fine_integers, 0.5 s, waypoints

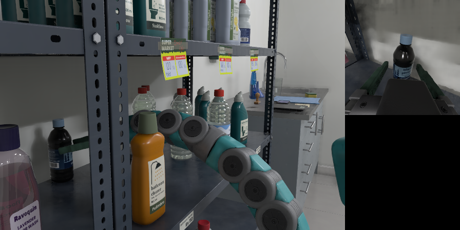R 728 27 975, 89 36 -26, 38 -93 0, 80. Camera 43 653 1224, 48 -86 -18, -87 -49 0
72847,2662,97465,-22819,-4462,-17474,7988

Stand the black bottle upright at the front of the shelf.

77204,4465,96063,-22808,-4441,-17486,7988
